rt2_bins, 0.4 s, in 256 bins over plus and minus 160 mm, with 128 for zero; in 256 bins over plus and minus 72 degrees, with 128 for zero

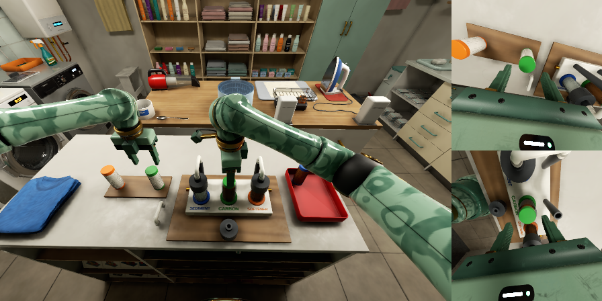R 434 -8 183, 0 -1 -100, 100 7 0, 60. L 499 273 163, 0 0 -100, -1 -100 0, 62. Base. Head 0 45. Camera 125 1 590, 71 0 -71, 1 -100 0

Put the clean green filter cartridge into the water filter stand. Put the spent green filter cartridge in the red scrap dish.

0 129 128 107 128 128 128 115 128 127 105 128 128 128 118 128 128 128 128 128
